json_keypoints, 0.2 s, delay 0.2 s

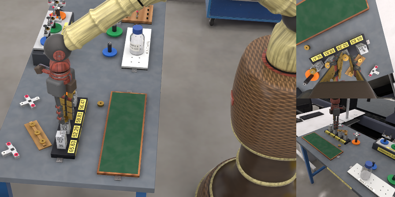R 789 200 91, 0 0 -100, 40 92 0, 21. Camera 529 1379 1231, -1 -75 -66, -100 -3 4
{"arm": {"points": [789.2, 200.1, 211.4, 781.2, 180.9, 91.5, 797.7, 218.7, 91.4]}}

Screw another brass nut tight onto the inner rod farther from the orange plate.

{"arm": {"points": [789.5, 199.1, 211.3, 773.4, 197.0, 91.2, 806.3, 202.1, 91.3]}}
